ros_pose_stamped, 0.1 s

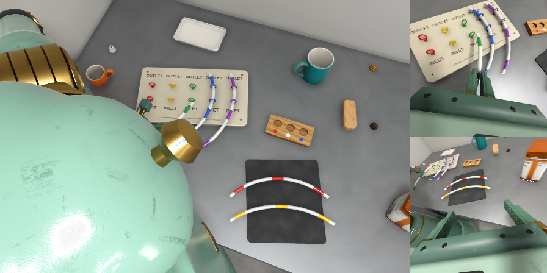R 352 -235 988, 29 78 -55, 91 -41 -9, 110. L 180 349 926, 61 18 -77, 28 -96 -1, 8. Base. Camera 123 -71 1823, 15 36 -92, 88 -47 -4
right_pose: {position: {x: 0.3518, y: -0.2345, z: 0.9885}, orientation: {x: -0.751, y: -0.460, z: -0.373, w: 0.291}}
right_gripper: {position: 0.1100}
left_pose: {position: {x: 0.1800, y: 0.3490, z: 0.9264}, orientation: {x: -0.932, y: -0.131, z: -0.333, w: 0.050}}
left_gripper: {position: 0.0083}
base: {forward: 0.0000, left: 0.0000, turn_left: 0.000}

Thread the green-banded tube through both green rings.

right_pose: {position: {x: 0.3519, y: -0.2346, z: 0.9884}, orientation: {x: -0.751, y: -0.460, z: -0.373, w: 0.291}}
left_pose: {position: {x: 0.1844, y: 0.3445, z: 0.8981}, orientation: {x: -0.928, y: -0.160, z: -0.332, w: 0.060}}
left_gripper: {position: 0.0003}
